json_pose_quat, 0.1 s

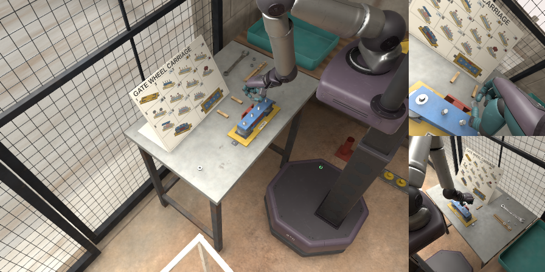R 393 123 901, 1 0 -100, 100 0 1, 6, tips 18 31 107, 18 60 109, 7 44 66, -10 42 59, -22 40 53. Base. Camera -75 898 1883, 42 -42 -81, -76 -65 -6
{"arm": {"position": [0.393, 0.123, 0.901], "rotation": [0.004, 0.707, 0.707, 0.003], "gripper": 0.006, "thumb": [0.018, 0.031, 0.107], "index": [0.018, 0.060, 0.109], "middle": [0.007, 0.044, 0.066], "ring": [-0.010, 0.042, 0.059], "little": [-0.022, 0.040, 0.053]}, "base": [0.000, 0.000, 0.000]}

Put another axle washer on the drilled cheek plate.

{"arm": {"position": [0.367, 0.163, 0.902], "rotation": [0.003, 0.707, 0.707, 0.002], "gripper": 0.000, "thumb": [0.018, 0.034, 0.105], "index": [0.019, 0.054, 0.107], "ring": [-0.010, 0.042, 0.058]}}
